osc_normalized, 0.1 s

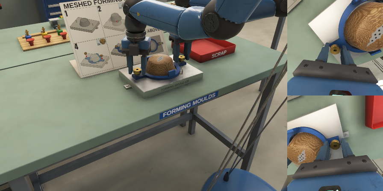R 421 -108 62, 0 0 -100, -58 -82 0, 39. L 520 71 61, 0 0 -100, -95 -33 0, 39. Base. Camera 87 752 478, 43 -72 -55, -86 -50 -2

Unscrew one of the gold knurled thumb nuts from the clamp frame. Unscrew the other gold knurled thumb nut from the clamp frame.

[-0.002, -0.001, -0.002, 0.000, 0.000, -0.333, 0.16, 0.003, 0.000, -0.002, 0.000, 0.000, -0.328, 0.17, 0.000, 0.000, 0.000]
